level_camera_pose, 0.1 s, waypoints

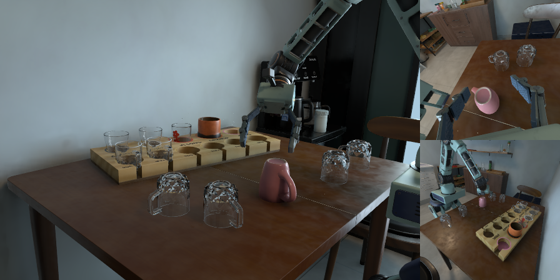R 148 234 855, -24 65 -72, -95 -1 31, 108. Camera 373, 1 26 97, 100 -2 0
R537559464476565428405499531108

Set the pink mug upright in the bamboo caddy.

R544562462470554422407499536108
